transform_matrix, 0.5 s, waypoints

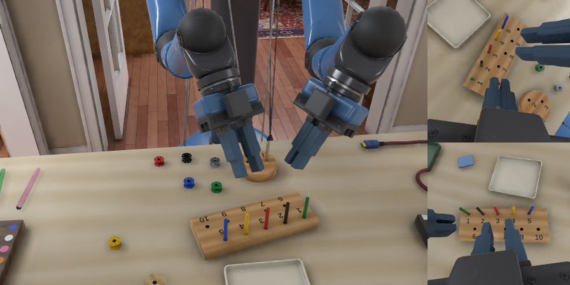R 768 64 112, 54 37 -76, 57 -82 0, 20. L 742 143 112, 32 -44 -84, -72 -69 9, 4. Camera 1280 58 537, -80 -7 -60, -9 100 0
right matrix: 0.621 0.570 0.538 0.768 0.429 -0.822 0.375 0.064 0.656 -0.002 -0.755 0.112; gripper: 0.020
left matrix: 0.617 -0.721 0.315 0.742 -0.576 -0.687 -0.444 0.143 0.537 0.092 -0.839 0.112; gripper: 0.004

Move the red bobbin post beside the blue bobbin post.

right matrix: 0.622 0.570 0.537 0.789 0.430 -0.822 0.374 0.085 0.655 -0.002 -0.756 0.092
left matrix: 0.487 -0.812 0.321 0.742 -0.615 -0.580 -0.534 0.141 0.620 0.063 -0.782 0.090; gripper: 0.007
